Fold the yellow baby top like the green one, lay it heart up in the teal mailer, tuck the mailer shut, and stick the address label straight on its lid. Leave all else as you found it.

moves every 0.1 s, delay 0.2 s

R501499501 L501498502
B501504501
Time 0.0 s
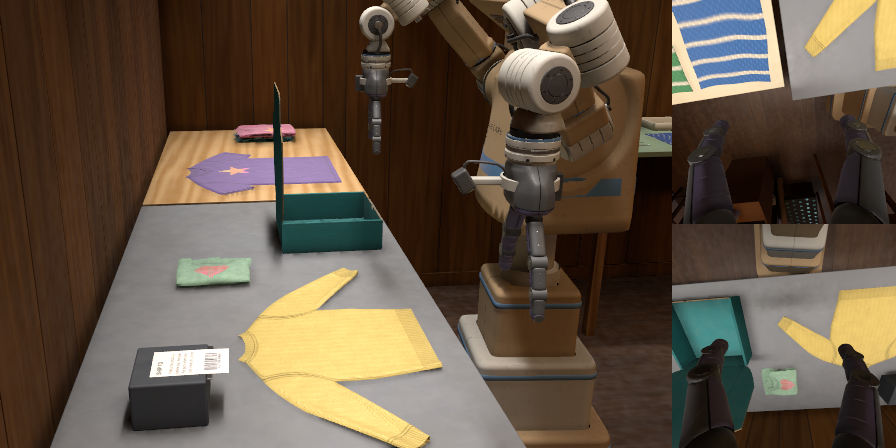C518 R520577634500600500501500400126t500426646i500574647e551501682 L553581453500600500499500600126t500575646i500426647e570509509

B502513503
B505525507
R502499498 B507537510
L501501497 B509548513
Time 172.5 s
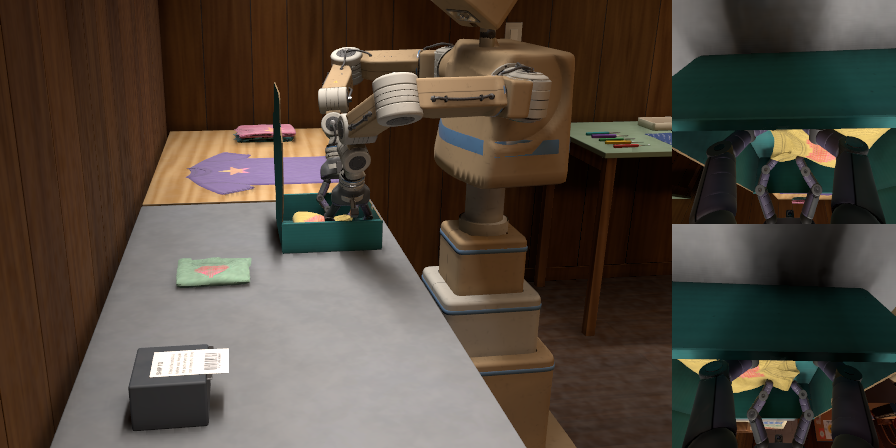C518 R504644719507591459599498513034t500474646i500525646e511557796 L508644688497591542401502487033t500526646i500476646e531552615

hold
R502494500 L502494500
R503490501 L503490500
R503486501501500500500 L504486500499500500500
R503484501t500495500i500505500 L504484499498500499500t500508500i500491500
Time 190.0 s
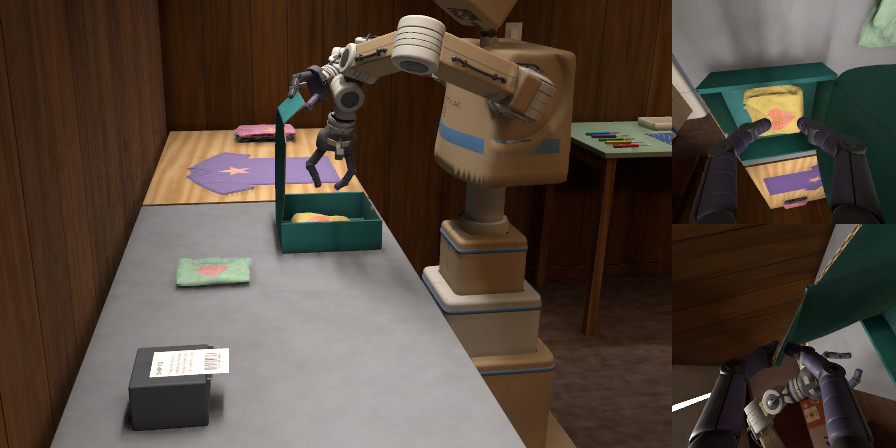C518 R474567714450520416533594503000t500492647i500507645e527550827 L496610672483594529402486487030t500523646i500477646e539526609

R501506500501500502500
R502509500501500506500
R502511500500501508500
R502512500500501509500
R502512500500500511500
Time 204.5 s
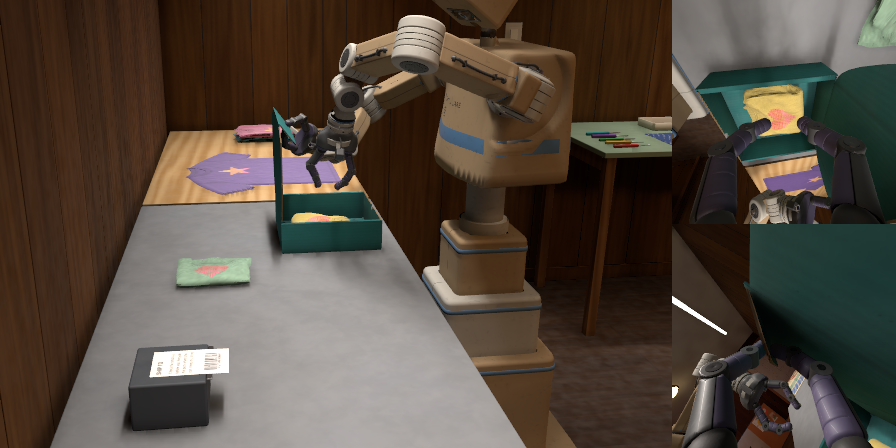C518 R468589714456466417447585493000t500474645i500491641e526588813 L496610672483594529402486487030t500523646i500477646e539526609

R505500500501501496500
R507498500501501495500
R507498500501501495500
R508497501502500494500
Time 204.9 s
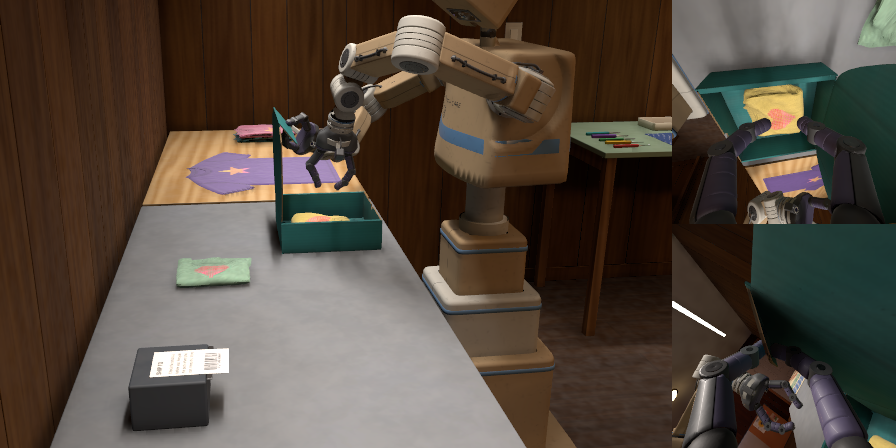C518 R469589714455468417450586494000t500474646i500490641e527587814 L496611672483594529402486487030t500523646i500477646e539526609

R508495501502500493500
R507494500501500493500
R507494500501500493500
R506494500501500493500
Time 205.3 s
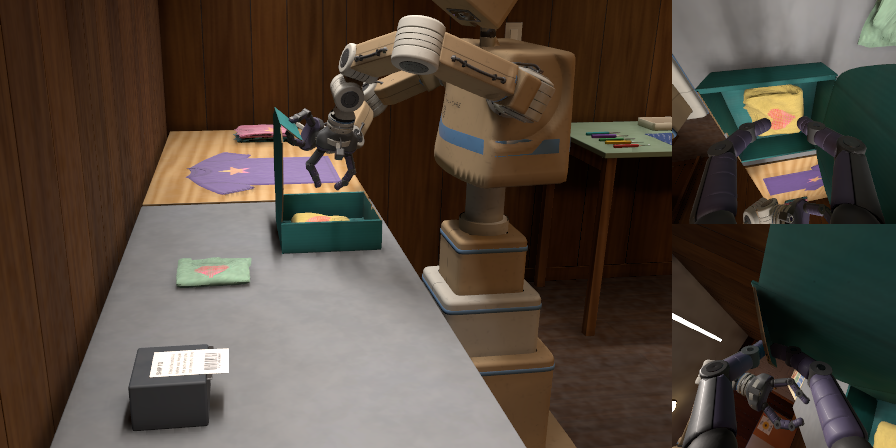C518 R471587714452472417457590495000t500475645i500490641e528584818 L496610672483594529402486487030t500523646i500477646e539526609

R506494500502500494500i500486490
R505494500502500494500
R504495500501500495500
R503496500501500496500
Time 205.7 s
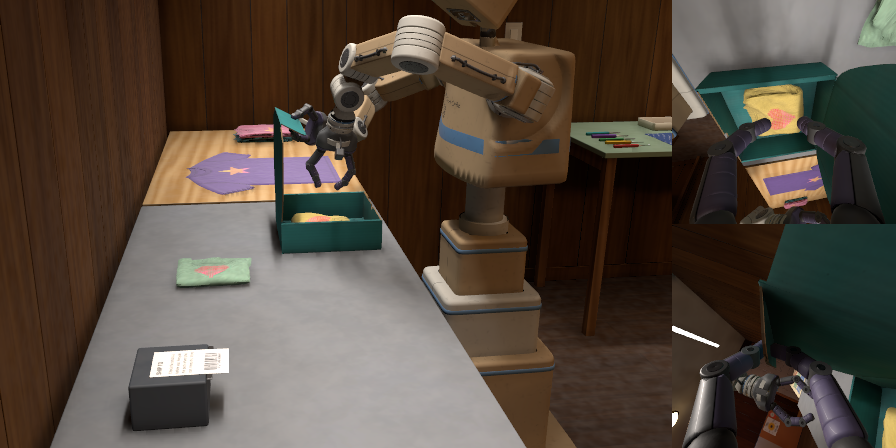C518 R473585714450478417466594496000t500476645i500490640e529581821 L496610672483594529402486487030t500523646i500477646e539526609

R502496500501500496500
hold
hold
hold
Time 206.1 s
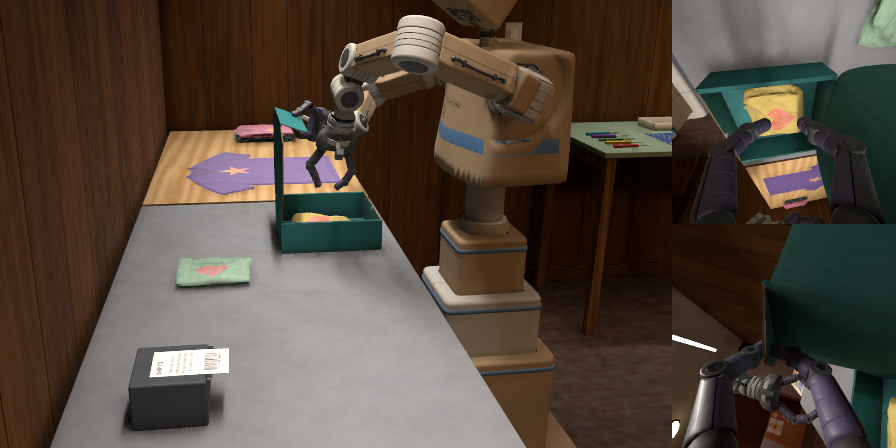C518 R474584715448483416473596497000t500476645i500490640e529579823 L496610672483594529402486487030t500523646i500477646e539526609

R501498500t500508498i500493495
Rt500501500i500499500
R502497499t500498500i500502500
R502496499t500496499i500504500
R502496499t500490500i500520503
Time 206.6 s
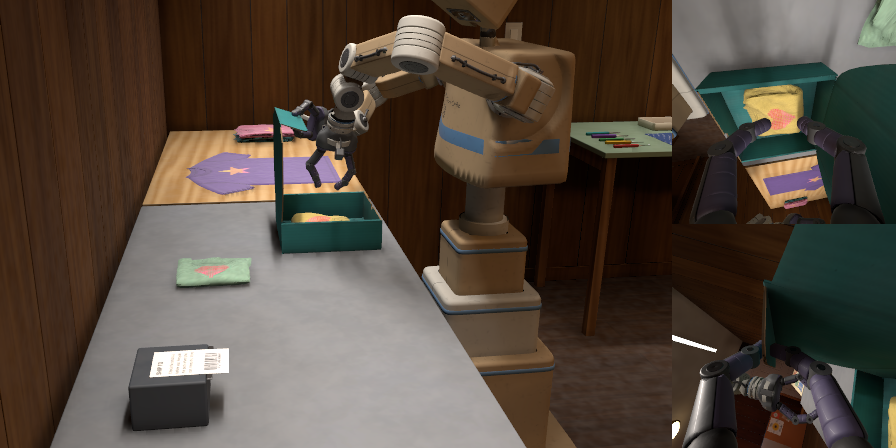C518 R474584715448483416473596497000t500475646i500490641e529578823 L496610672483594529402486487030t500523646i500477646e539526609

R503496500t500485500i500533505
R503496500t500485500i500531505
R502495499t500489499i500521503
R502495499t500497500i500510502
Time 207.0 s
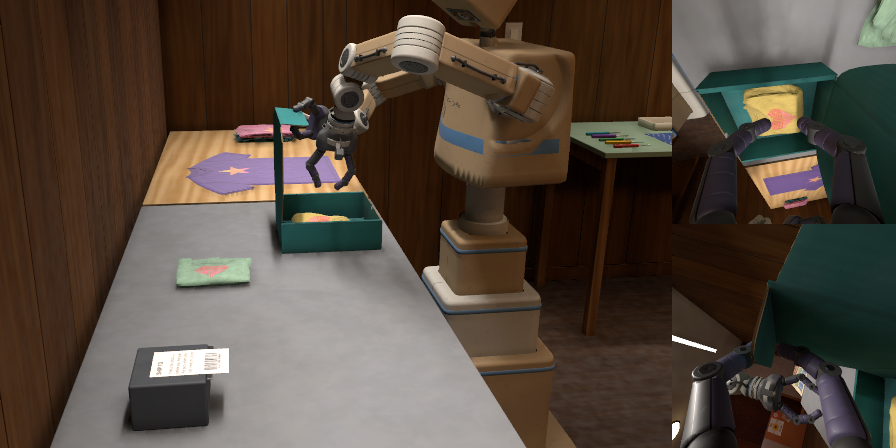C518 R474583715448483416473596498025t500464646i500505643e529578823 L496611672483594529402486487030t500523646i500477646e539526609

R502496500t500503500i500505501
R502497500t500505501
R502497500
Rt500503500
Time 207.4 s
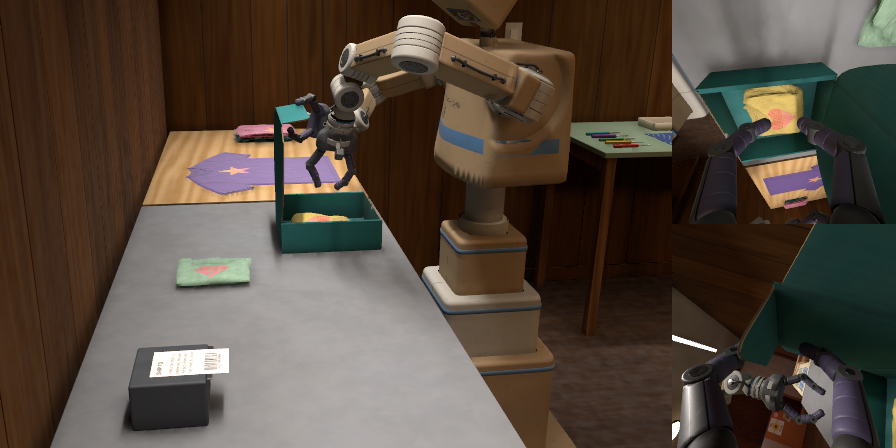C518 R475581715448483416473596497054t500455646i500526647e529577824 L496610672483594529402486487030t500523646i500477646e539526609

hold
Rt500502500
Rt500502500
hold
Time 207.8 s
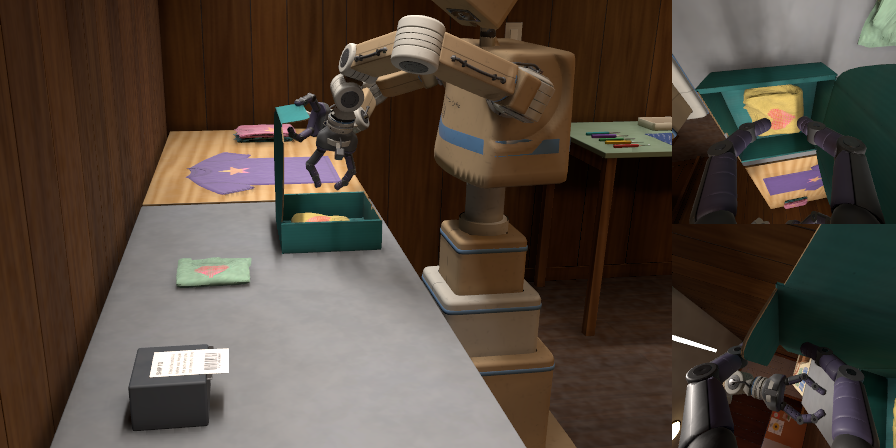C518 R475581715448483416473596497052t500459646i500527647e529577824 L496610672483594529402486487030t500523646i500477646e539526609

hold
hold
hold
hold
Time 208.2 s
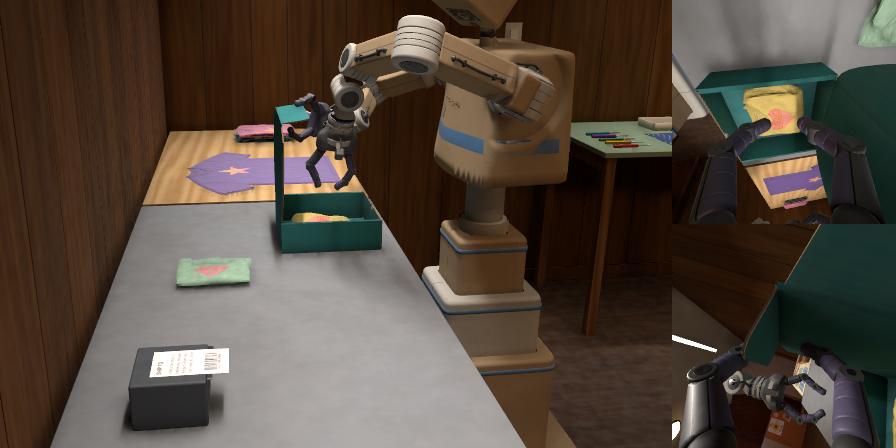C518 R475581715448483416473596498051t500460646i500527647e529577824 L496610672483594529402486487030t500523646i500477646e539526609

hold
hold
Rt500501500
Rt500501500
Rt500499500
Rt500499500
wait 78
R501498499500500499500
R501495499500500496500
R502492500501500494500
R503489501501500491500t500502500e498483505
R503488502501500489500t500504500
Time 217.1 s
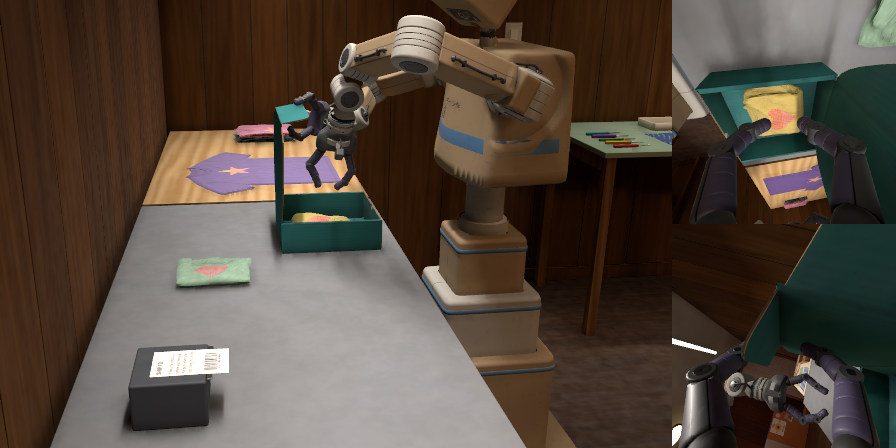C518 R475580715447485416477597497052t500459646i500527647e529576824 L496611672483594529402486487030t500523646i500477646e539526609

R502488503501499488500t500507500
R503488503502499486500t500508500
R504489505502500485500t500509500
R504490507502500484500
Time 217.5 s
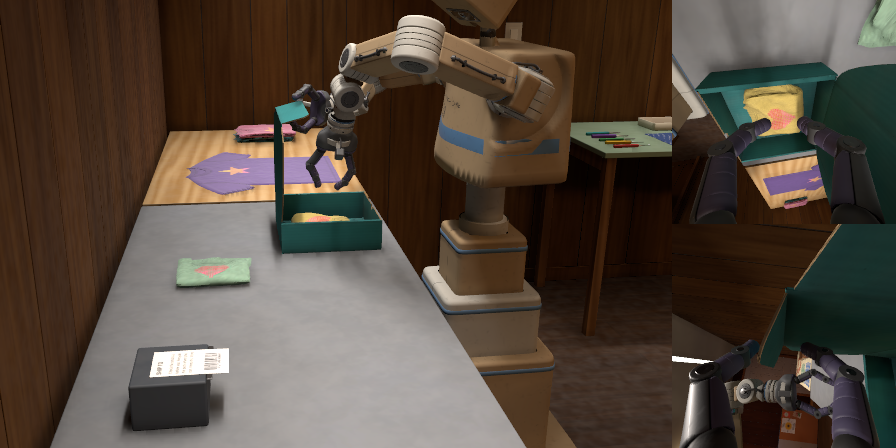C518 R475576716446495416494600499047t500464646i500527647e529569827 L496611672483594529402486487030t500523646i500477646e539526609

R504491510503499484500
R505491513503499484500
R506492517503500484500
R507493519503500484500
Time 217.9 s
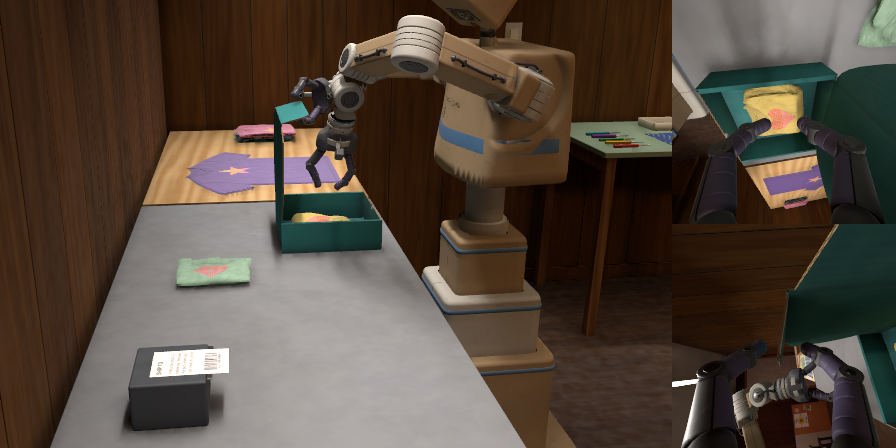C518 R477573720447511416517599502039t500471646i500527647e532559831 L496610672483594529402486487030t500523646i500477646e539526609

R507494521503500484500
R507494521502500485500
R506495521502500487500
R506496520502500488500
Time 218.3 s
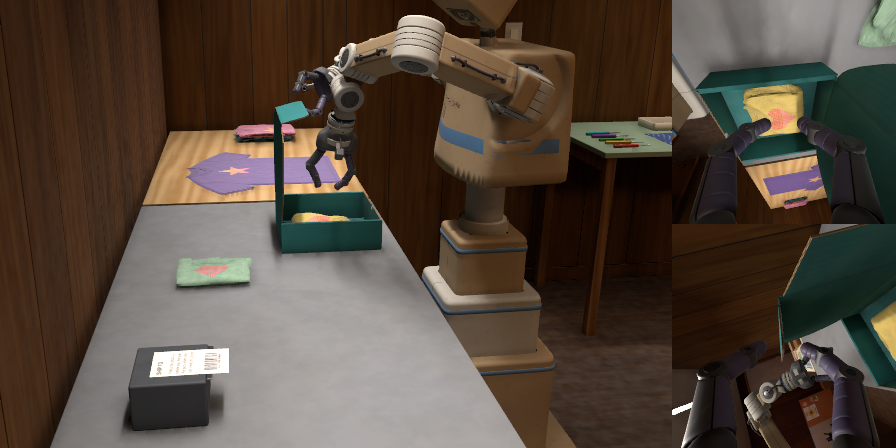C518 R479571729451526416540592505039t500471646i500527647e538552837 L496610672483594529402486487030t500523646i500477646e539526609

R506497518502500489500
R505498514502500492500
R503498508501500495500
hold
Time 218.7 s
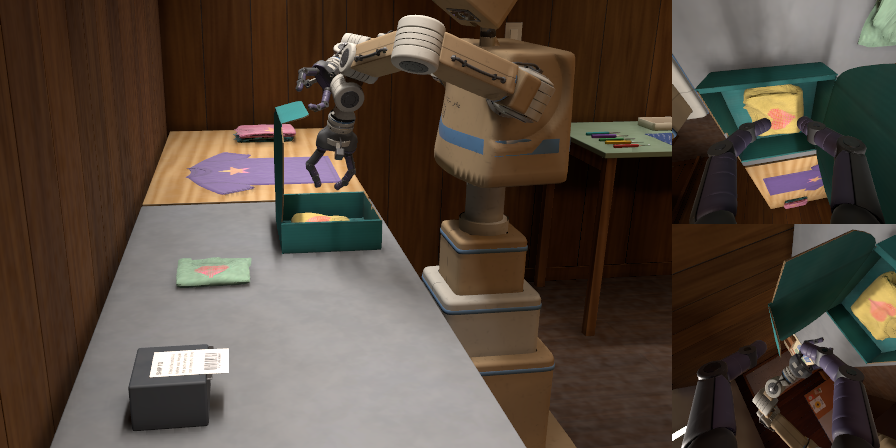C518 R482570737456535417555583506039t500471646i500527647e544549841 L496610672483594529402486487030t500523646i500477646e539526609

hold
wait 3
R501499498
hold
hold
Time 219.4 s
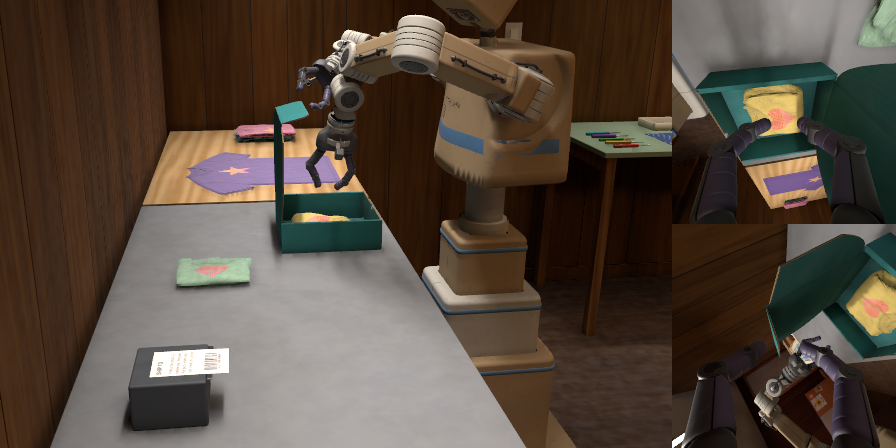C518 R482570739457537417557582507039t500471646i500527647e545548842 L496610672483594529402486487030t500523646i500477646e539526609

R502498499
hold
B499500500
B491498500
B476496500
B462494500
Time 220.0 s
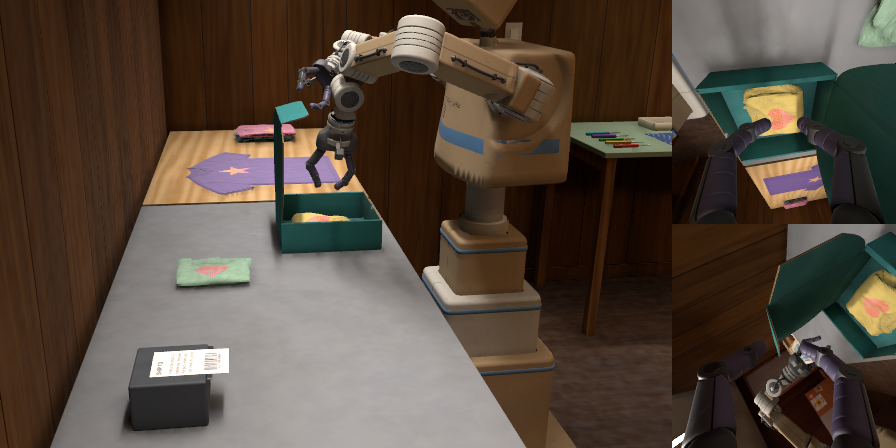C518 R482570738457537417557582507039t500471646i500527647e545548841 L496611672483594529402486487030t500523646i500477646e540526609

B453492500
B452492499
B458493499
B470495500
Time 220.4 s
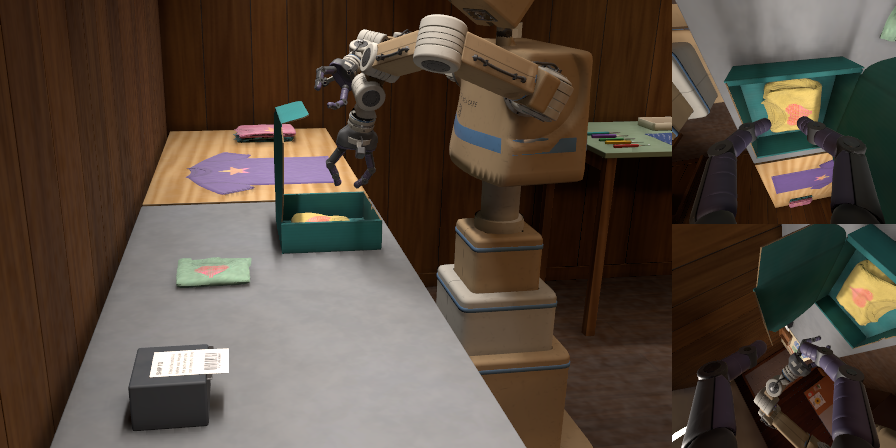C518 R497570743457537417557582507039t500471646i500527647e560548846 L511610676483594529402486488030t500523646i500477646e554526613

hold
hold
hold
hold
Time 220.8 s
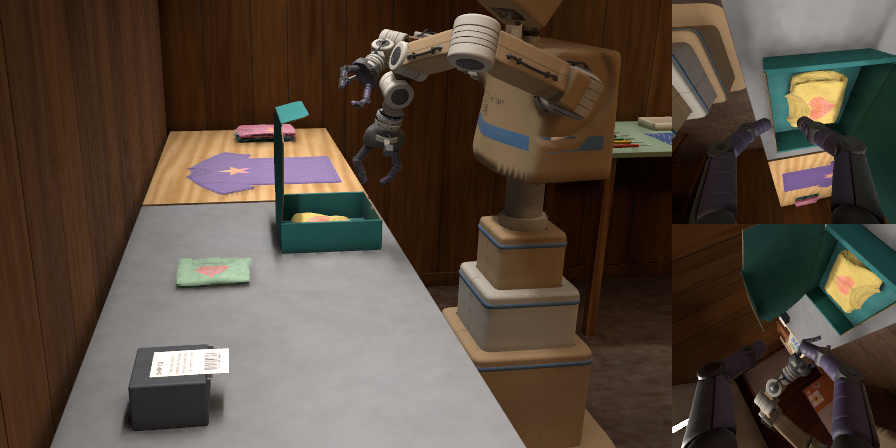C518 R509570747457537417557582507039t500471646i500527647e571548849 L523610680482594529402486488030t500523646i500477646e566526618

hold
hold
hold
hold
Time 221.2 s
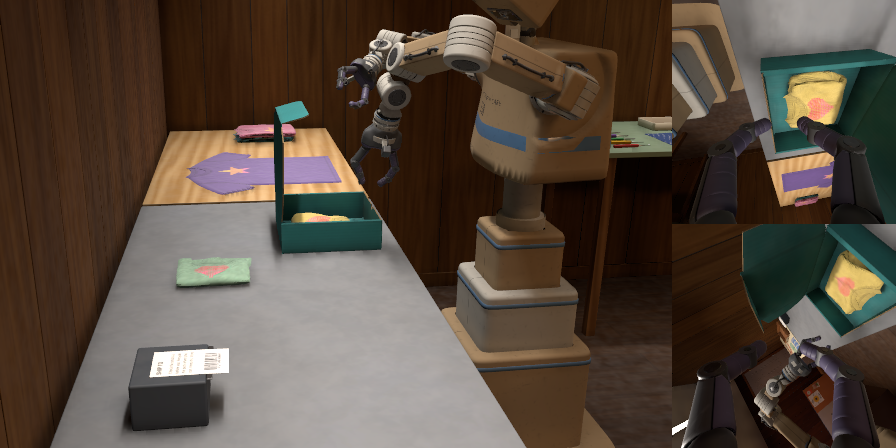C518 R508570747457537417557582507039t500471646i500527647e572548850 L522611680483594529402486487030t500523646i500477646e566526617

hold
hold
R498500501500501497500t500504500i500497500 L500494492502499501500t500501500i500499500
R493502503500503494500t500505499i500493499 L497490484504498503500
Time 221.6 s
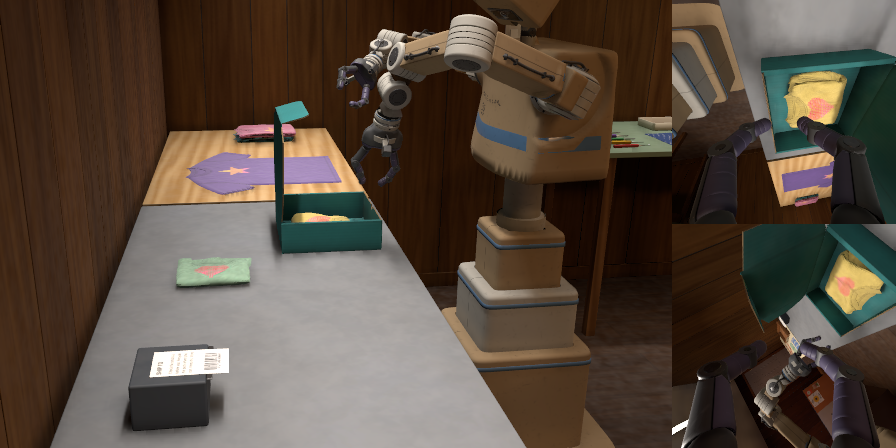C518 R508570747457537417557582507039t500471646i500527647e572548849 L522611680483594529402486487030t500523646i500477646e566526617

R490504503499504493500t500503500i500497500 L495488479506498503500
R489504504499504492500t500506499i500491498 L493487478506498503500
R487505505499504490500t500500501i500501500 L492486476507497504500
R486505505499504489500t500499500 L491486476507497505500
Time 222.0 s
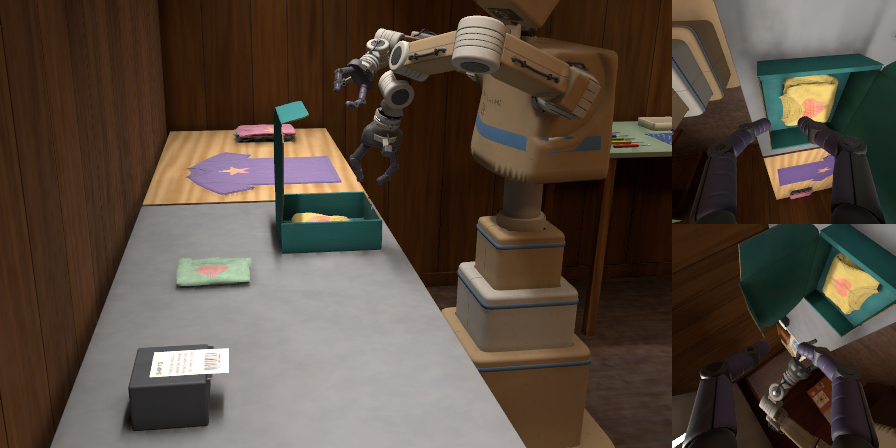C518 R505572748457539419563577504031t500475646i500523646e570548849 L521607675480592533403484485031t500524646i500476647e569526610

R485505504499505489500 L490485475507497505500
R483506504500506488500t500499500 L487484474508497505500
R481505503500506487500 L486485475509497505500
R479505503499506486500 L484484475510496505500
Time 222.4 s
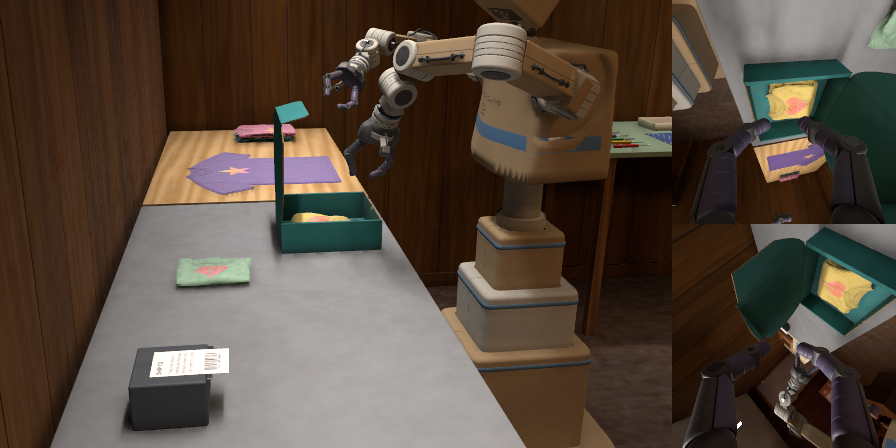C518 R499575750459544420575566498031t500476646i500523646e567548846 L516601665472586542405480478031t500524646i500476647e577529600

R479504503499506486500 L482484476510496506500
R478504502499507486500 L480485478510496506500
R476504501499507486500 L479485481510496506500
R476503501499506486500 L478486483510496506500
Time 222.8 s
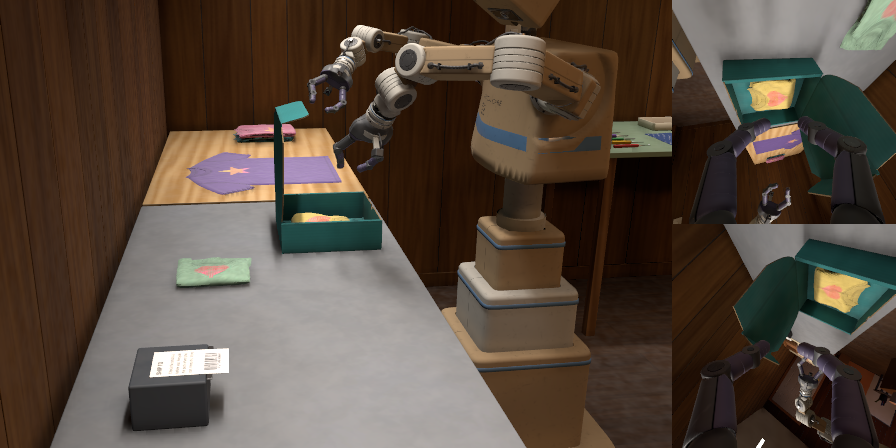C518 R489578752462552423586550491032t500476646i500524646e560546841 L508595654464577552407476470031t500524646i500476647e584533592

R475502500499505489500 L477487486510496506500
R473501499499504492500 L476487489510496506500e496506501
R470501498500503496500 L474487492507496505500e489504507
R468500496 L471487495504498503500e481504513
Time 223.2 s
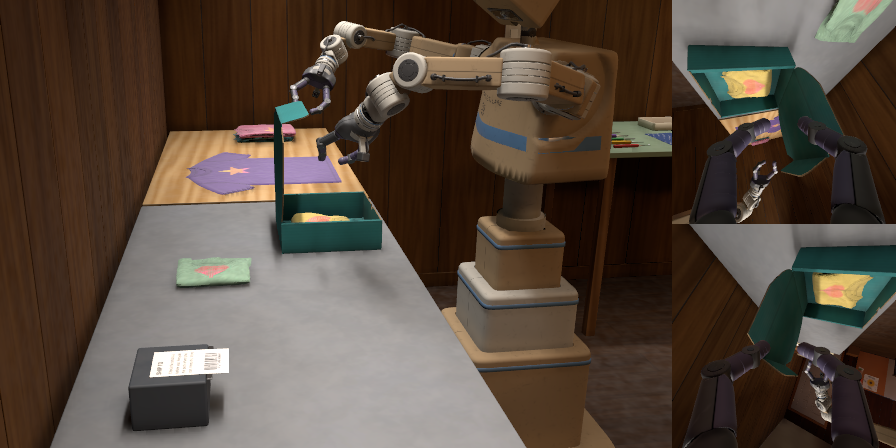C518 R478580752467557425593531482032t500476646i500524646e552544832 L497589647454565560412474461031t500524646i500476647e585538589

R470500495 L467488497502499502500e474501521
R474501495 L465489497501499501500e470498528
R483501495 L470491498
R493501494 L478494500
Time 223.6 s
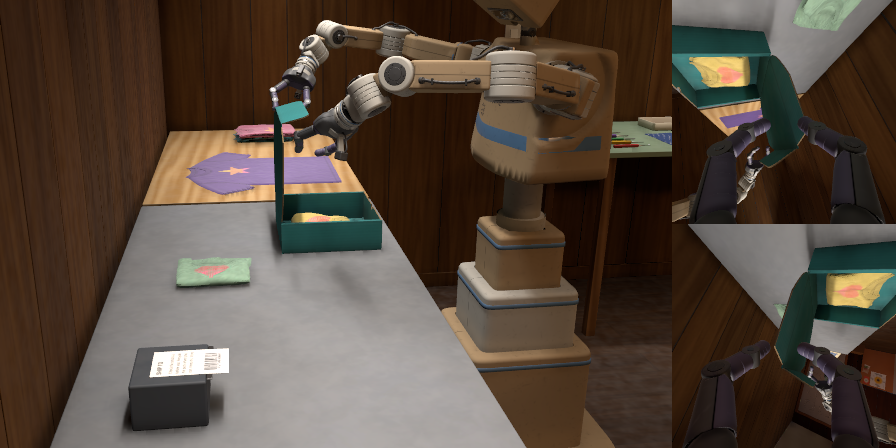C518 R465581751468558426594527480032t500476646i500524646e544541819 L484584644450559564414473457031t500524646i500476647e579538594

R499503490 L487497503
R502506486 L494501508
R504508484 L498506514
R504509483 L499509520
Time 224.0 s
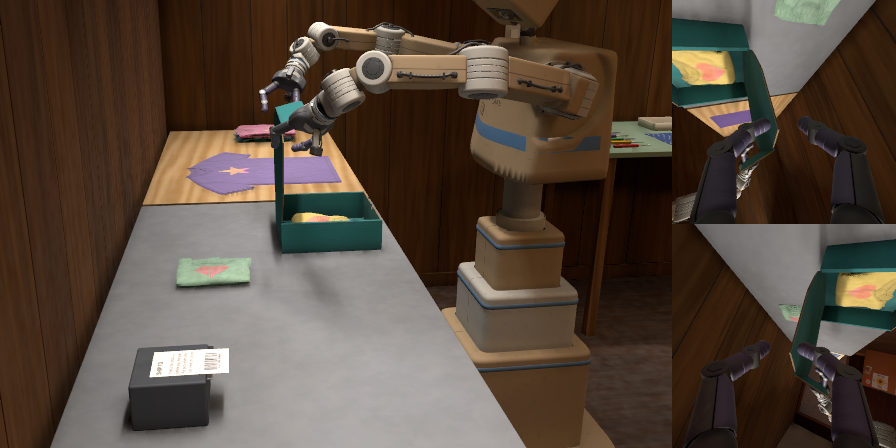C518 R459582748467558426594527480032t500476646i500524646e540541812 L473582644450558564414473456031t500524646i500476647e570538604

R505509484 L500511521
R505506486 L500510519
R504503492 L501505512
hold
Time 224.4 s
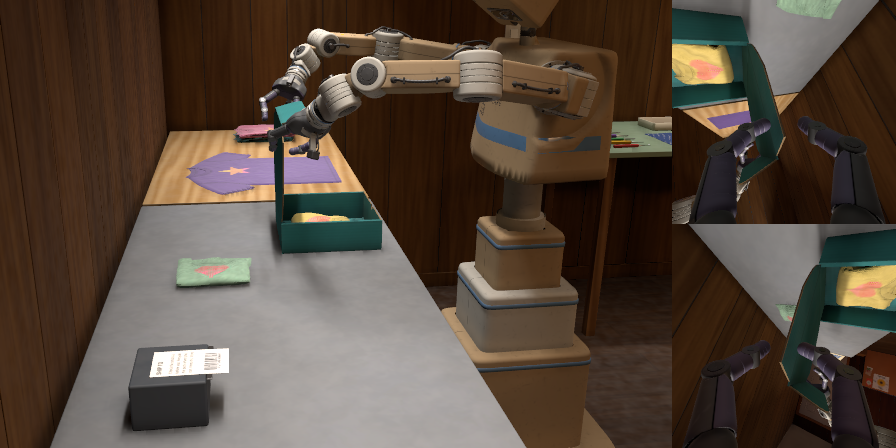C518 R460586741467558426594527480032t500476646i500524646e539544810 L472586652449558563414473456031t500524646i500476647e568540606

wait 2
L502499500
hold
R503499501
hold
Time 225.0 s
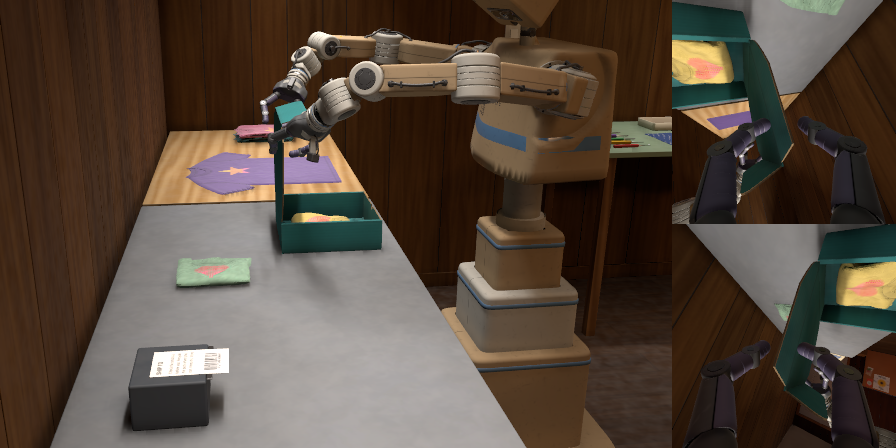C518 R461587738467558426594527480032t500476646i500524646e539545810 L472588655449558563414473456031t500524646i500476647e567541606

R503499501
hold
hold
Rt500505500i500496500 Lt500495500i500505500
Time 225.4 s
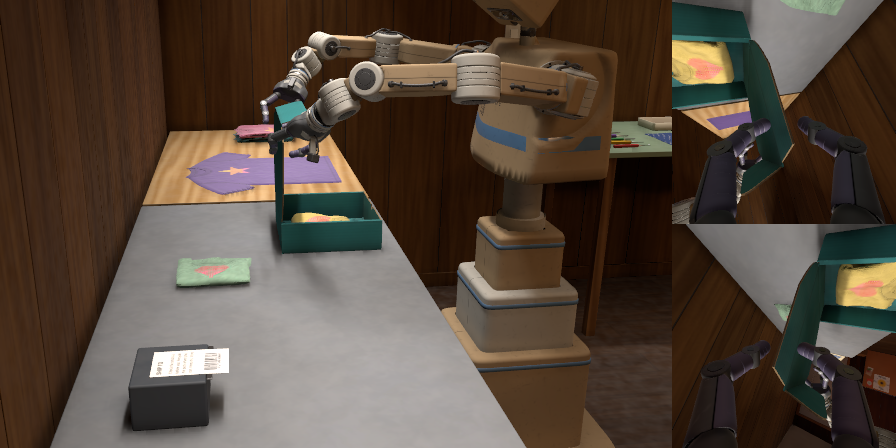C518 R461588739467558426594527480032t500476646i500524646e539545810 L472588655449558563414473456031t500524646i500476647e567541606

hold
Rt500505500 Lt500495500
Rt500505500i500496500 Lt500495500i500505500
Rt500505500i500496500 Lt500495500i500505500
Rt500505500 Lt500495500i500505500
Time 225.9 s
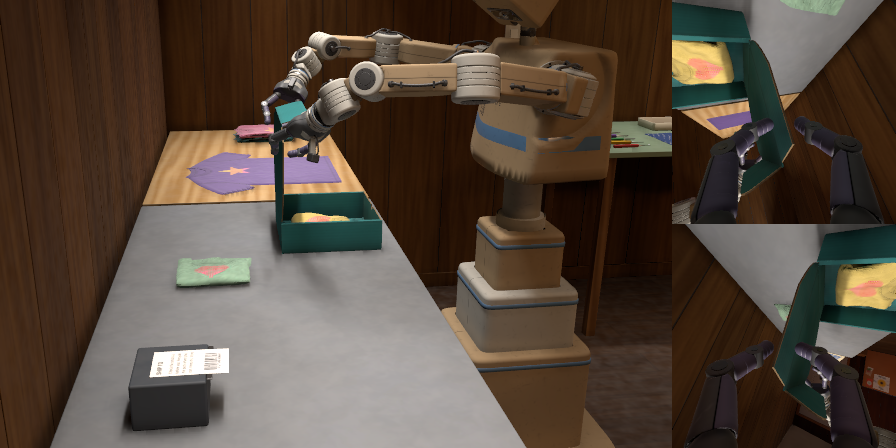C518 R461588739467558426594527480024t500480646i500520646e539545810 L472588655449558563414473456022t500520646i500480647e567541606

Rt500505500i500496500 Lt500495500i500505500
Rt500505500i500496500 Lt500495500i500505500
Rt500505500 Lt500495500i500505500
Rt500505500i500496500 Lt500495500i500505500
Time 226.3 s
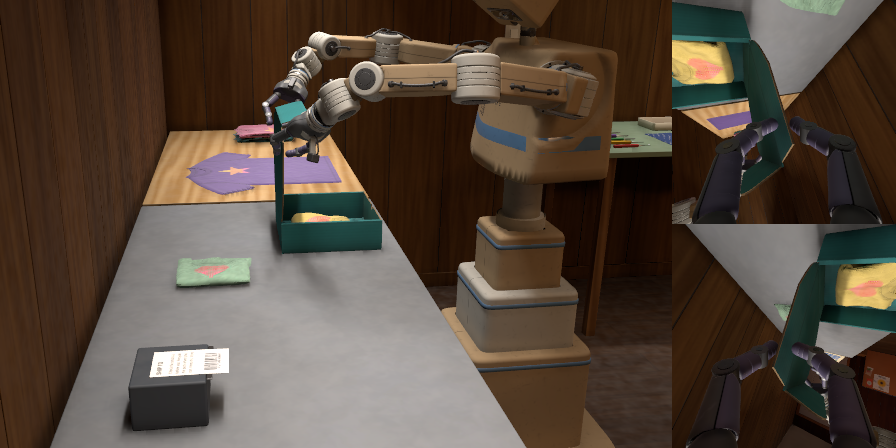C518 R461588739467558426594527480014t500486646i500517646e539545810 L472588655449558563414473456011t500514646i500486647e567541606

Rt500505500i500496500 Lt500495500i500505500
Rt500500499i500496501 Lt500499500i500501500
Rt500499500i500496501 Lt500495497i500508496
Rt500503499i500498499 Lt500491495i500515492
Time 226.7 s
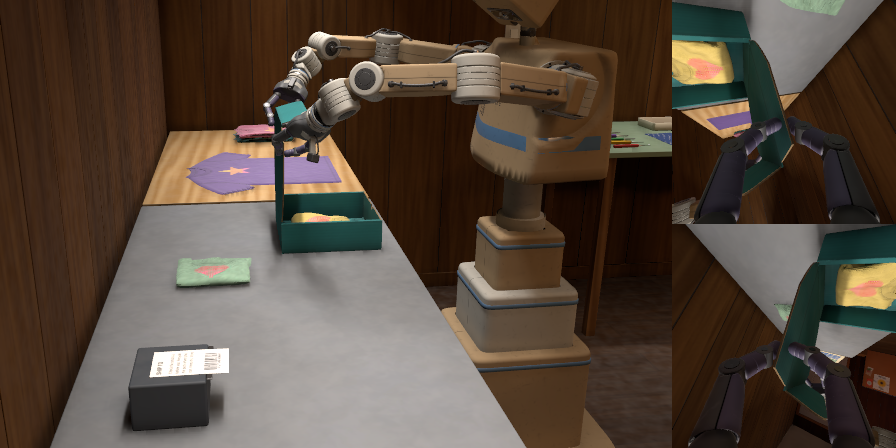C518 R461588739467558426594527480004t500492646i500512646e539545810 L472588655449558563414473456002t500509646i500490647e567541606

Rt500509497i500492496 Lt500487493i500519490
Rt500514494i500486492 Lt500488494
Rt500514493i500483491
Ri500482492
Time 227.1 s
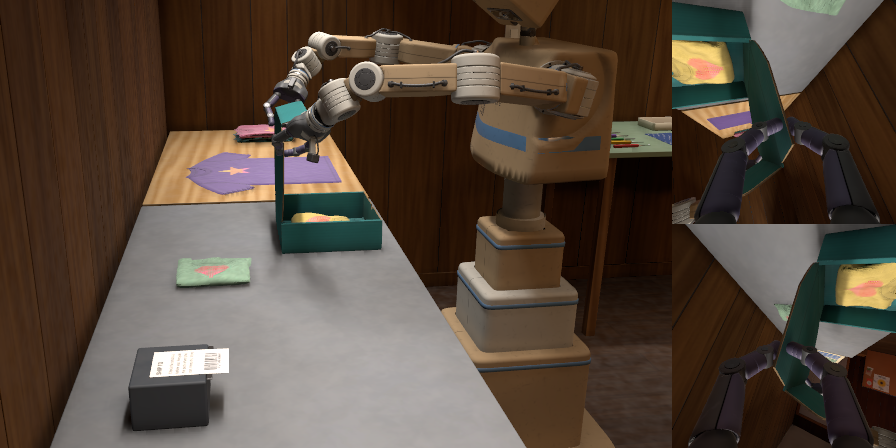C518 R461588739467558426594527480001t500492646i500510646e539545810 L472588655449558563414473456000t500508645i500492646e567541606

Ri500483492
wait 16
L502497499
hold
L502498500
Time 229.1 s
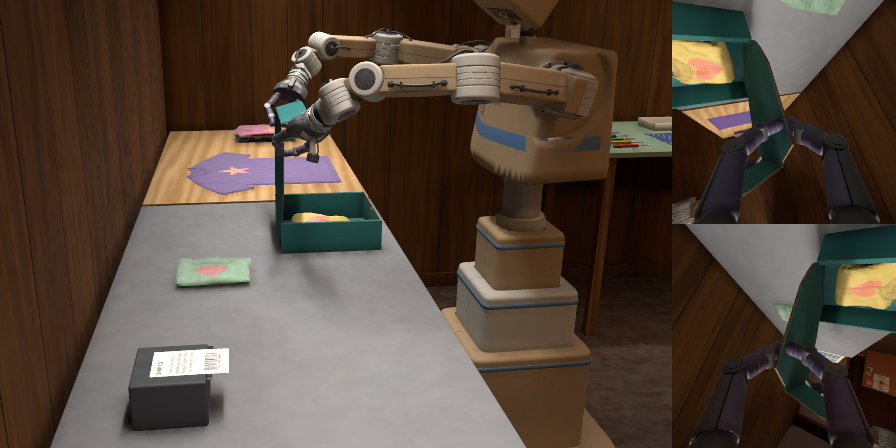C518 R461588739467558426594527480000t500494645i500509646e539545810 L472588655449558563414473456000t500508645i500492646e567541606

hold
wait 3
R503498501500502499500 L504498500500497500500
R504498501499505498500 L506498501501495499500
R506498500499507498500 L507498501501493498500
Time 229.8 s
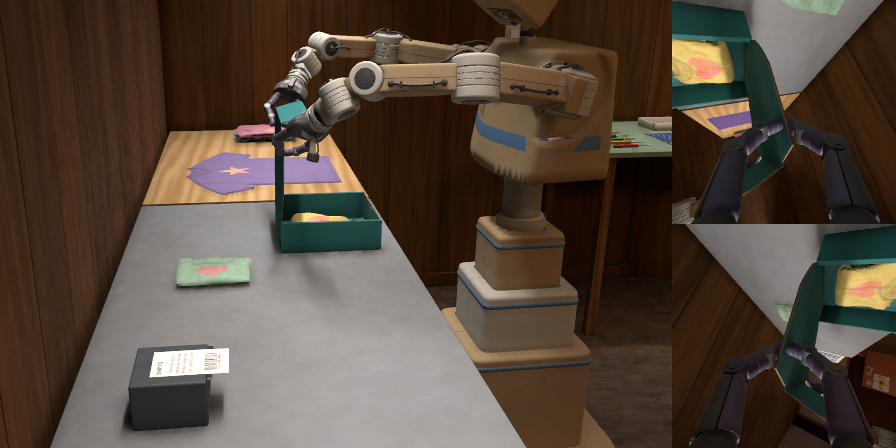C518 R461588739467558426594527480000t500494645i500510646e539545810 L472588655449558563414473456000t500508645i500492646e567541606

R506499501499508498500 L507498501501492498500
R507499501499509498500 L507498502501491498500
R507499500499510498500 L508498503502491498500
R508498500499510497500 L509498504503491498500
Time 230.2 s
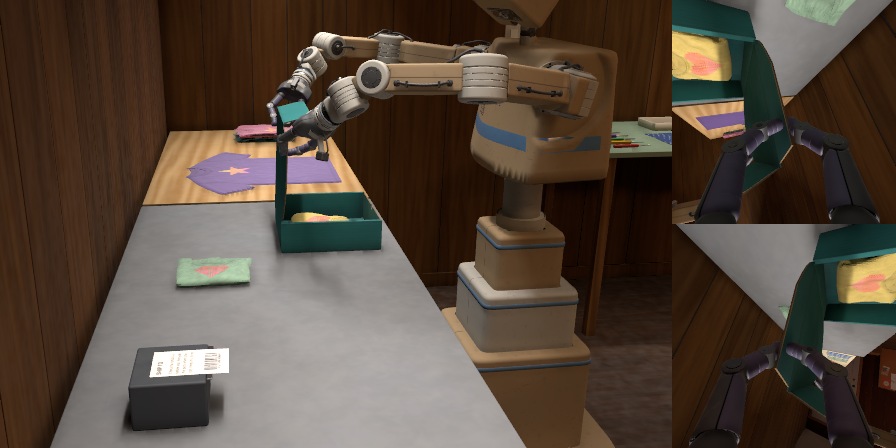C518 R462587739462559428593524471000t500494645i500510646e541546814 L473587655445559559418476448000t500508645i500492646e570541603

R509498499498510496500 L509499504503490497500
R510498497497510495500 L509499505504489496500
R510498496497511494500e501498503 L509498507504489495500
R510499495496511494500 L509498509505489496500t500487494i500516493
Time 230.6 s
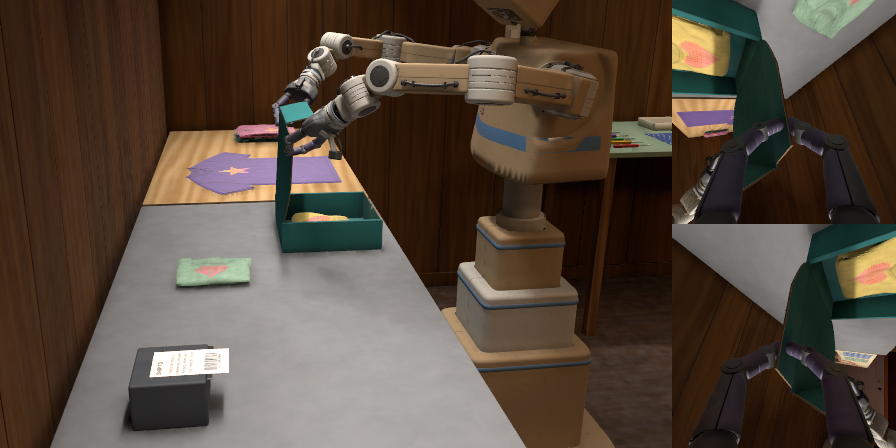C518 R465588739454560434588518455000t500494646i500509646e542548818 L477588656438559552427482434000t500508646i500492646e573541599

R511499494495511495500 L509498510506489497500
R511498492494511496500 L508498511507489497500e500500500
R511498491494511496500 L508498512508489497500e498499502
R511499490493511495500 L507498514508489498500
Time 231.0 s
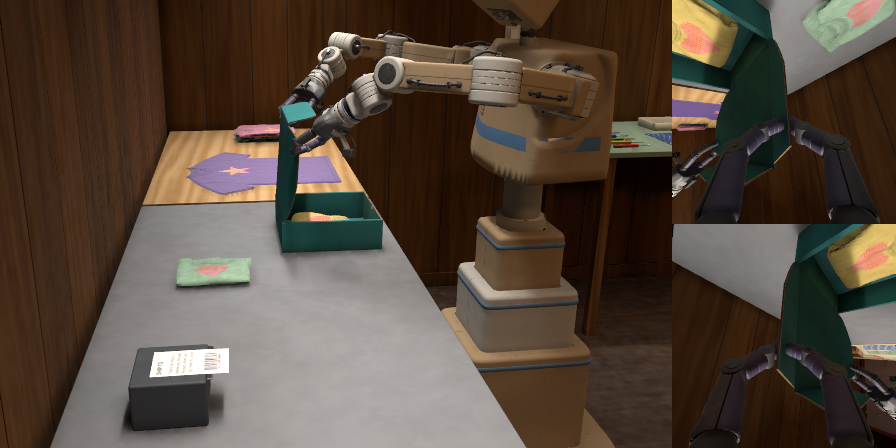C518 R468588738448560439580509440000t500493646i500508645e544548821 L480588658433560545439491421000t500509646i500493645e575541597

R511499489493511495500 L507499514508489498500
R510499488493511496500 L506499514508490498500
R509499488493510496500 L505498514508490498500
R508499489493510496500 L505498514508490498500
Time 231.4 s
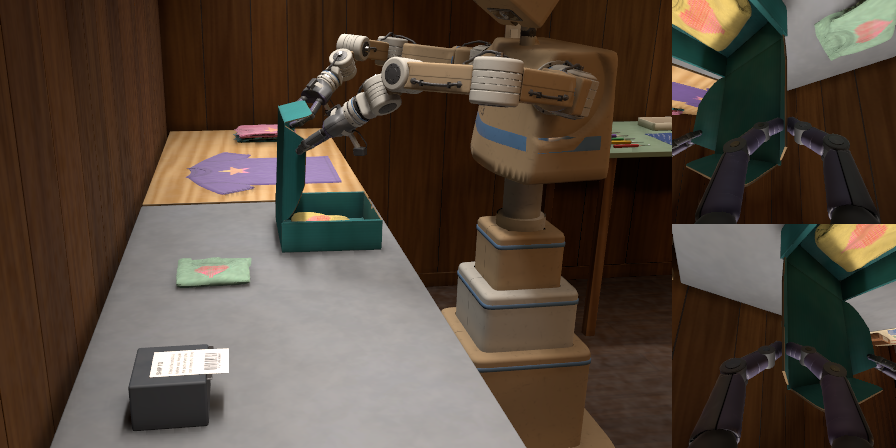C518 R471588736442558443570499428000t500494645i500508645e544549821 L482588661429558540452501412000t500508646i500494645e575541597

R507499489493510497500 L504499513507490499500
R507499489494510497500 L503499512507490499500
R506499489494509498500 L502498512507491499500
R505499489494508499500 L502498512506491500500
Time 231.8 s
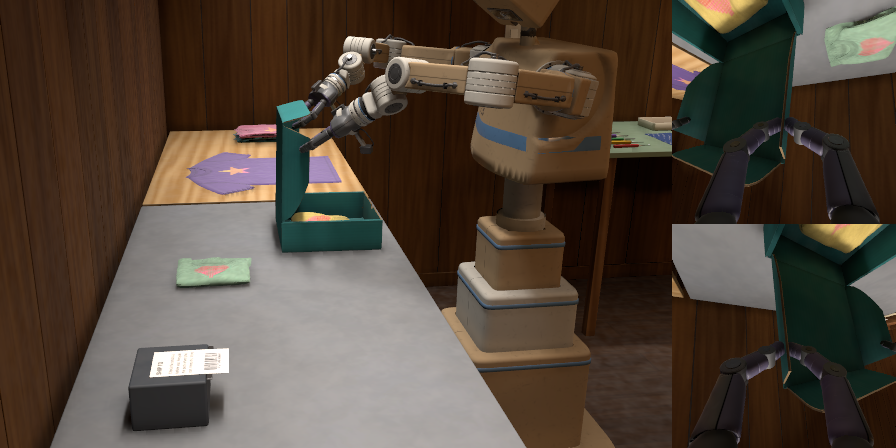C518 R474588732435555448555487418000t500494645i500508646e543551819 L484588666424555534468513406000t500507645i500493646e573542599

R504499491495508499500 L501499511505491501500
R504499491496508499500t500511495i500483491 L501499510504492501500
R504499491496507499500 L501499509504493500500
R503499491496506499500 L500499509504494500500
